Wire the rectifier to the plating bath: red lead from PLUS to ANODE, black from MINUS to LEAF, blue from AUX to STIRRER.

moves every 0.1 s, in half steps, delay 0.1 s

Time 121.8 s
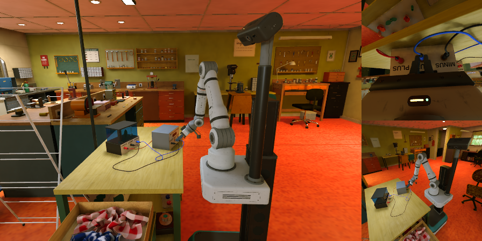C517 R490640595433570525465500406010e539513546

hold
R492500502
R486500504500500500500
R481502507
R476504509501500502500
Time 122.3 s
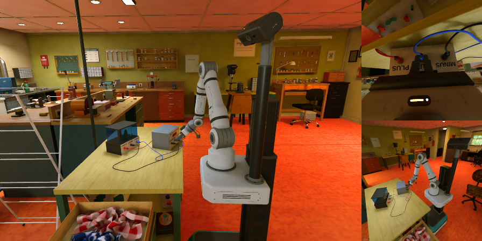C517 R490640595434571525464500407010e539513546

R477504508
R483504506
hold
hold
R495502502
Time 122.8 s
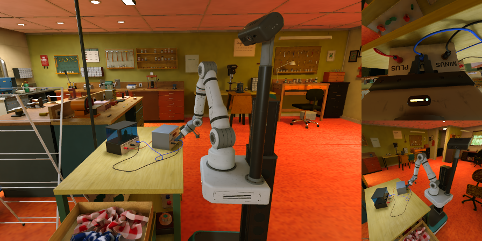C517 R488640595434571525464500407010e538513546

R502498499500500500500
R504498498
hold
hold
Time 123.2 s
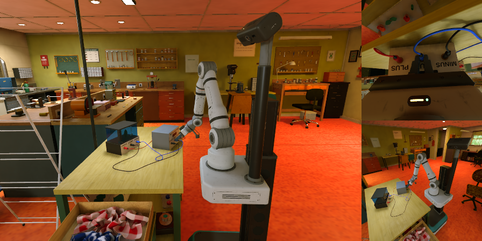C517 R488640595434571525464500407010e538513545

R502500499500500500518
R500500500
hold
hold
hold
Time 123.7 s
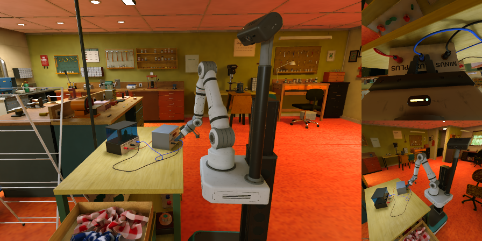C517 R488640595434571525464500407023e538513546

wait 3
R503496501
R504490500
R508480498
R513470494
